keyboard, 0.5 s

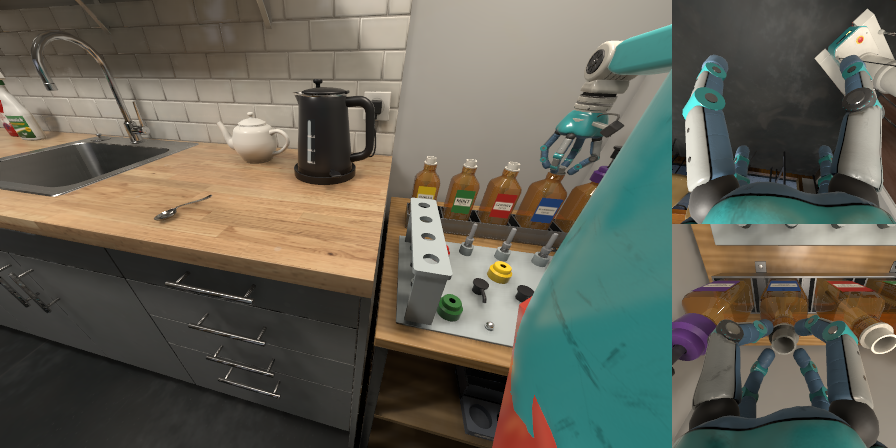R 550 203 572, 0 100 1, -52 -1 85, 35, tips 0 -24 123, 24 0 123, 0 24 124, -24 0 123. L -530 124 -26, 0 100 0, 68 0 73, 126, tips 0 73 123, 73 0 123, 0 -73 123, -73 0 123. Base. Head -47 33. Camera 415, 0 54 84, 100 0 0

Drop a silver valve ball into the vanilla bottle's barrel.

R> a37 r17 s41 x11 thumb 0 4 -1 index -4 0 -1 middle 0 -5 -1 ring 4 0 -1
